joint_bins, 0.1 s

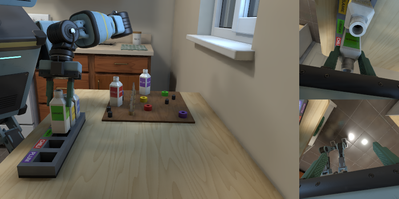R joints 153 62 -78 124 -56 112 -110, 358 -279 1041, 0 0 -100, 0 -100 0, 110. L joints -35 147 81 120 94 -66 38, 468 47 913, 23 -30 -93, 76 65 -2, 43. Torso joints 294. Base. Camera 1062 -317 1153, -56 76 -32, 80 60 4

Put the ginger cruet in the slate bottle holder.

128 128 128 128 128 128 128 255 128 128 128 128 128 128 128 70 128 128 128 128
